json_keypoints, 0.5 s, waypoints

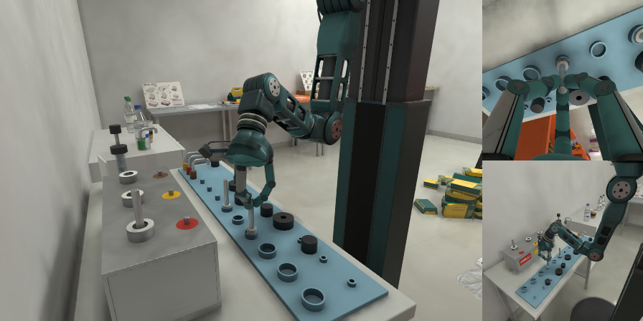R 415 119 100, 0 -1 -100, -78 -63 0, 5, tips 0 -11 152, 9 5 152, -10 6 152. Base. Camera 661 612 376, -40 -86 -31, -90 43 -4
{"arm": {"points": [414.5, 119.3, 219.8, 424.5, 126.7, 99.8, 404.8, 110.8, 99.8], "thumb": [0.0, -10.8, 151.7], "index": [9.4, 5.4, 151.9], "middle": [-9.7, 5.6, 151.6]}, "base": [0.0, 0.0, 0.000]}

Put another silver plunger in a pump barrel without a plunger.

{"arm": {"points": [451.1, 109.9, 296.5, 464.0, 119.5, 176.5, 438.8, 99.2, 176.5], "thumb": [0.0, 8.9, 139.5], "index": [-15.6, -9.0, 132.7], "middle": [15.3, -8.8, 132.4]}, "base": [0.0, 0.0, -0.001]}
